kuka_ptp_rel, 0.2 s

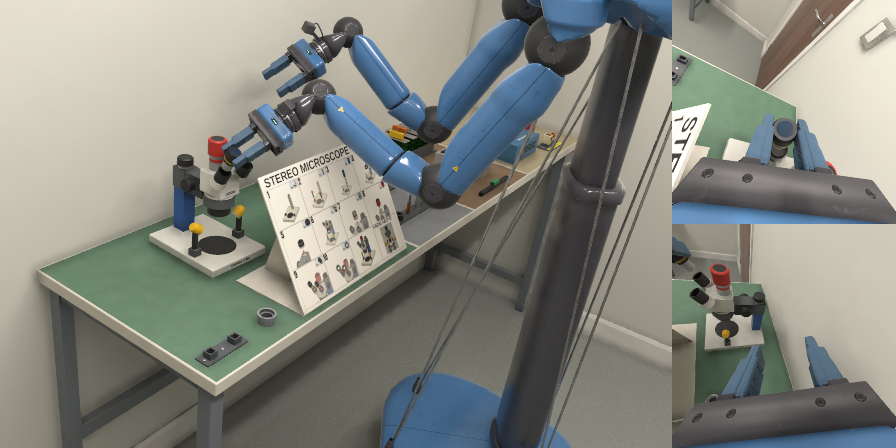R joints 5 20 115 30 -86 125, 646 -154 349, 70 44 -55, 69 -59 41, 55. L joints -19 20 99 -46 -80 -98, 664 187 286, 69 52 -51, 73 -48 49, 29. Torso joints 740. Base. Camera 362 1542 857, 5 -89 -46, -99 -11 11

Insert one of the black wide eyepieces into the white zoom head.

R: PTP_REL {A1 0.01, A2 -0.07, A3 0.21, A4 0.01, A5 -0.08, A6 0.04}
L: PTP_REL {A1 -0.71, A2 -0.13, A3 -0.29, A4 -0.53, A5 -0.21, A6 1.13}
L: GRIP(0.0)
